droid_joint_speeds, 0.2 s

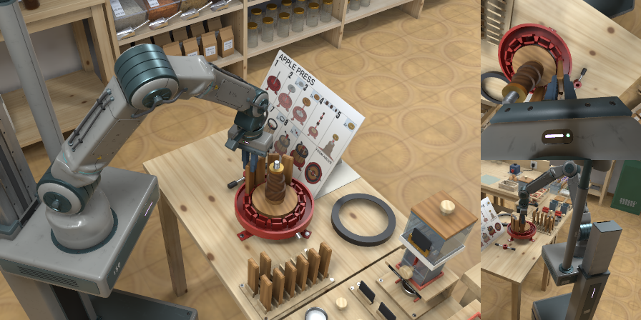R joints -2 32 46 113 -31 48 -12, 417 284 977, 0 0 -100, -98 22 0, 11. Torso joints 550. Base. Camera 647 -653 1936, -19 69 -70, 97 26 0

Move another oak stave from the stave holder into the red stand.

[-0.04, 0.04, -0.05, 0.04, -0.05, -0.08, 0.05, 1.00, 0.000, 0.000, 0.000, 0.00]
